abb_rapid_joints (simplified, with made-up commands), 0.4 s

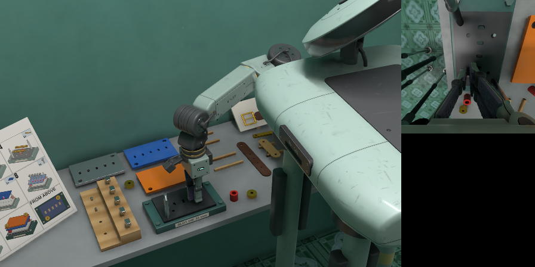R joints 14 103 -81 137 -74 86 26, 402 268 841, -1 0 -100, 99 13 -1, 5. Torso joints 594. Base. Camera -632 519 1774, 80 -21 -57, -29 -96 -5
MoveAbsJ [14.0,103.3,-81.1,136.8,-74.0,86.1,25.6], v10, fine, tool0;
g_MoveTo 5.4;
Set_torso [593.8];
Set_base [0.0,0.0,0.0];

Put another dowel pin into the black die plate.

MoveAbsJ [14.2,103.2,-81.3,137.0,-74.2,86.0,25.8], v10, fine, tool0;
g_MoveTo 0.0;
Set_base [-0.1,-0.1,0.0];
